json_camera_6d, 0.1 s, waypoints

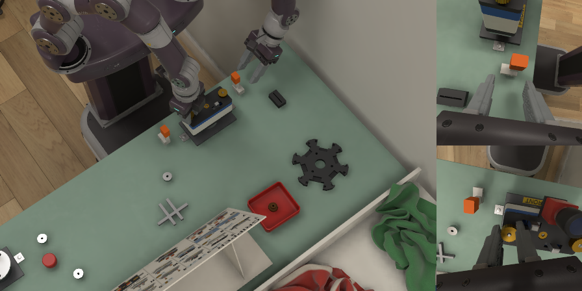R -78 -83 1957, 2 43 90, 53 -77 35, 24. L 86 -207 2066, -40 66 63, -60 -71 36, 46. Base. Camera 1833, -3 -43 -90
{"right": {"position": [-0.078, -0.083, 1.957], "rotation": [-0.845, -0.475, 0.246, 0.534, -0.770, 0.349], "gripper": 0.024}, "left": {"position": [0.086, -0.207, 2.066], "rotation": [-0.690, 0.231, -0.686, -0.600, -0.713, 0.364], "gripper": 0.046}, "base": [0.000, 0.000, 0.000]}

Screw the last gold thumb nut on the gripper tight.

{"right": {"position": [-0.078, -0.087, 1.948], "rotation": [-0.847, -0.473, 0.245, 0.532, -0.771, 0.351], "gripper": 0.030}, "left": {"position": [0.076, -0.192, 2.077], "rotation": [-0.702, 0.221, -0.677, -0.588, -0.717, 0.375], "gripper": 0.046}, "base": [0.000, 0.000, -0.001]}
